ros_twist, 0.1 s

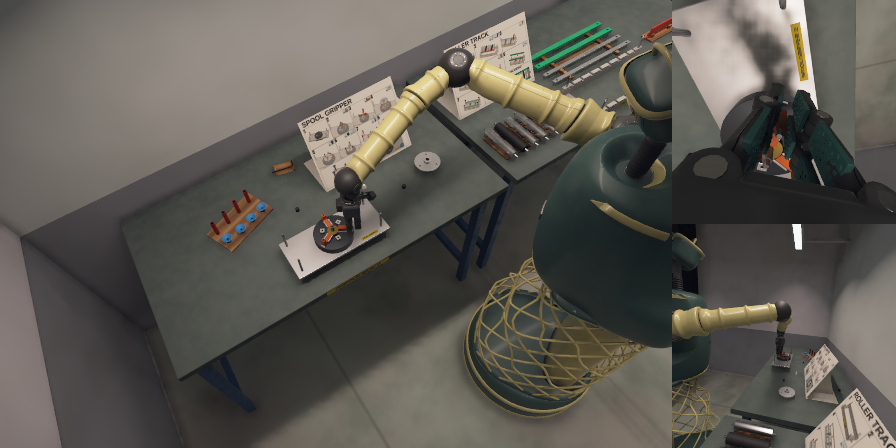R 752 180 971, 0 -1 -100, -48 88 -1, 13. Base. Camera 266 916 2289, 34 -44 -83, -88 -47 -11

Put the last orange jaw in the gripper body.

twist: {linear: {x: 0.002, y: -0.002, z: -0.049}, angular: {x: 0.00, y: 0.00, z: 0.00}}
gripper: {position: 0.000}
cmd_vel: {linear: {x: 0.000, y: 0.000}, angular: {z: 0.00}}
